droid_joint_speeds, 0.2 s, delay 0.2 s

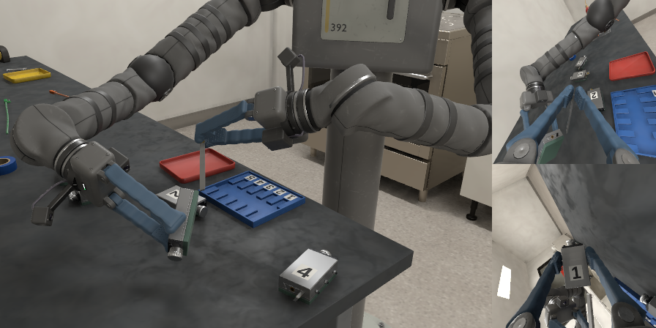R joints 52 31 -33 51 -100 95 3, 687 -195 79, 16 90 -41, -46 -30 -84, 49. L joints 53 9 -52 82 -102 68 -114, 528 -203 162, -11 -93 -34, -68 32 -66, 2. Camera 1195 77 437, -87 -28 -41, -30 95 -1

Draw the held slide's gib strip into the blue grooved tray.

[0.22, 0.22, -0.46, 0.56, -0.75, -0.32, 0.06, 0.68, 0.29, -0.10, -0.23, -0.03, -0.66, 0.47, 1.56, 1.00]
